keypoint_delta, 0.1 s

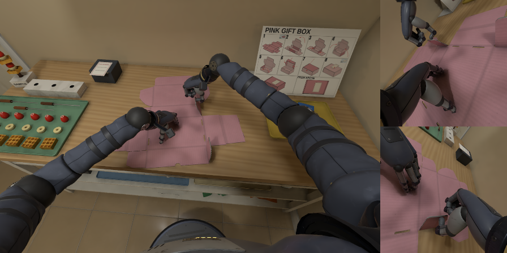R 11 543 547, 5 100 -2, -90 5 43, 3, tips 17 21 106, 20 35 72, 6 43 74, -10 40 66, -22 39 60. L -89 587 403, 0 100 2, -50 2 -86, 96, tips 14 9 124, 21 -101 126, 4 -106 124, -13 -102 122, -28 -101 104. Base. Head -8 54. Camera 602, 0 81 59, 100 0 0

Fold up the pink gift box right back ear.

R481522501502501498494501502t499498500i500500500m500500500r500500500l500500500 L498518502504495504490503480t501497501i500500500m499505502l500500500
